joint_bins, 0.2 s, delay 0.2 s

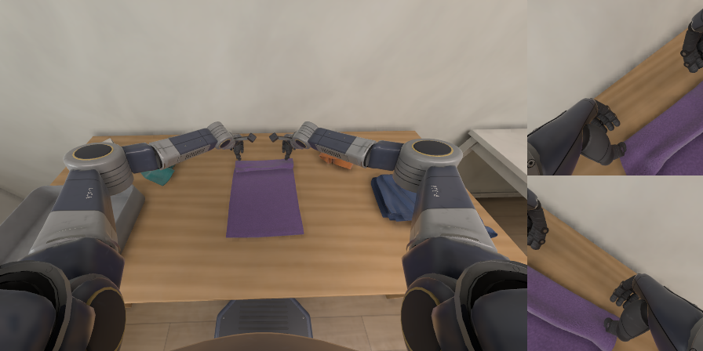R joints 21 81 -105 59 61 -41 55, 681 -102 858, 3 9 -100, 100 4 3, 30, tips 15 24 124, 21 69 126, 4 69 125, -12 70 121, -27 72 109. L joints 22 80 -103 59 60 -42 53, 680 106 857, 2 -9 -100, -100 5 -3, 29, tips 15 -25 125, 21 -69 125, 4 -69 125, -13 -70 122, -28 -72 109. Torso joints 572. Base. Head 0 52. Camera 110 0 1426, 62 0 -79, 0 -100 0

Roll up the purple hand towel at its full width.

121 123 133 111 144 123 106 76 128 128 128 128 127 128 128 127 128 128 127 128 128 128 128 120 124 131 115 142 120 112 76 128 128 128 128 129 128 128 128 128 128 129 128 128 129 128 128 128 128 128 128 128
